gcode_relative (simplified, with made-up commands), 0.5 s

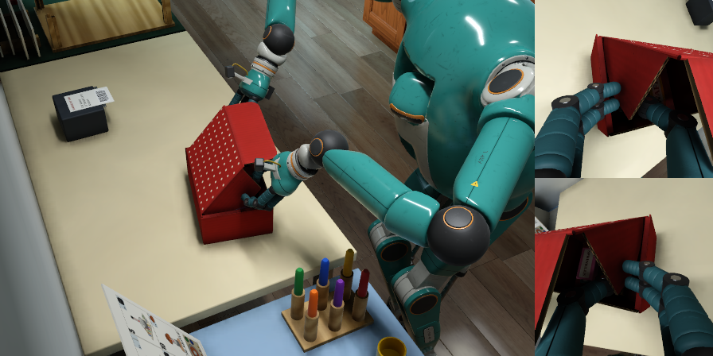R 516 -112 126, 57 41 -71, 18 -91 -38, 0, tips 0 -9 145, 12 6 145, -12 7 146. L 519 101 122, 55 -41 -73, -19 -91 37, 10, tips 0 15 145, 12 -12 145, -12 -12 146. Base. Camera 718 1046 1039, -18 -72 -67, -97 24 1

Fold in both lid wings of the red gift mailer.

T2 G91 G1 X-10.7 Y0.9 Z-0.4 A0.0 B0.0 C0.0 S19.0
T2 M100 (index) 0.0 -0.4 0.5
T2 M100 (middle) 0.0 -2.5 1.0
